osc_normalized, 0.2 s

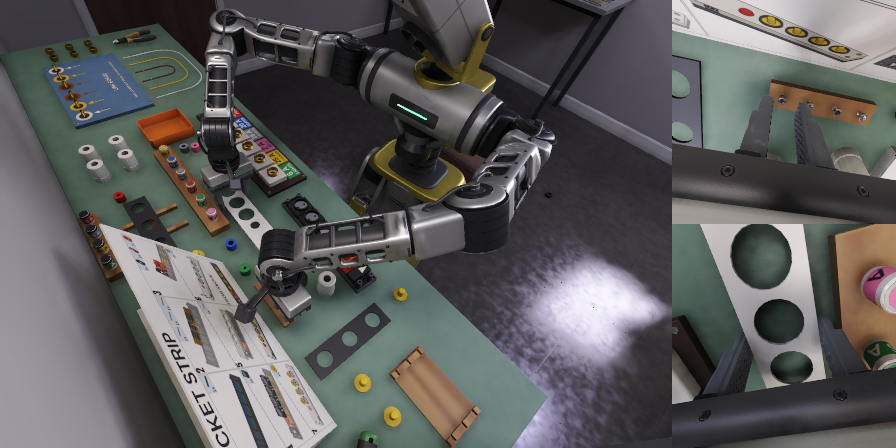R 400 -290 16, 0 1 -100, 98 -19 0, 59. L 537 37 51, 0 0 -100, -19 -98 0, 22. Base. Camera 720 251 696, -51 -34 -79, -64 76 9

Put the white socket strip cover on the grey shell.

[0.001, 0.000, 0.030, 0.000, 0.000, 0.000, 0.10, 0.000, 0.000, 0.000, 0.000, 0.000, 0.000, 0.60, 0.000, 0.000, 0.000]
